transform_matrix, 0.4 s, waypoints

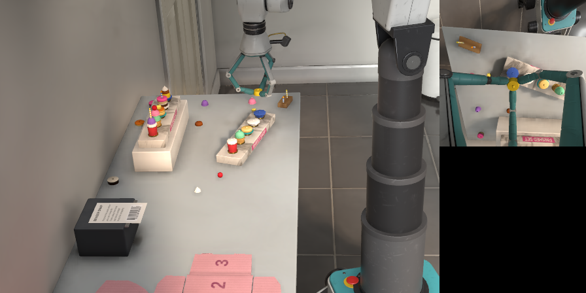R 266 -357 74, 0 0 -100, 66 75 0, 21, tips 0 -16 167, 15 9 167, -15 9 167. Base. Camera 589 1445 964, -10 -87 -49, -99 15 -8
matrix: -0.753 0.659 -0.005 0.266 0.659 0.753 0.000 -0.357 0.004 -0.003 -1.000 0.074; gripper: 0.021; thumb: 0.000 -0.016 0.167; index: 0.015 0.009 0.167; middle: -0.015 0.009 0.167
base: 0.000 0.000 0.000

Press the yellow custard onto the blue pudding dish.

matrix: -0.753 0.659 -0.005 0.265 0.659 0.753 0.000 -0.358 0.003 -0.003 -1.000 0.032; gripper: 0.006; thumb: 0.000 -0.013 0.166; index: 0.012 0.007 0.165; middle: -0.011 0.007 0.166
